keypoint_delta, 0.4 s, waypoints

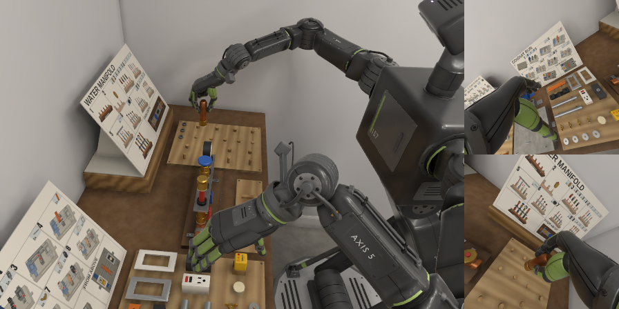R -52 638 1012, -1 100 0, -100 -1 5, 17, tips 15 29 124, 24 59 126, 5 63 126, -10 42 56, -22 41 51. L 36 522 356, 0 100 0, 100 0 8, 96, tips 15 12 123, 21 -106 124, 4 -106 125, -13 -107 122, -28 -104 102. Base. Camera 1635, 5 64 77, 100 -8 0

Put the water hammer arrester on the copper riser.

R514455407487500500516501498t501517495i498490497m501491496r500501499l501499500 L500500499500500501500500501 B500500500
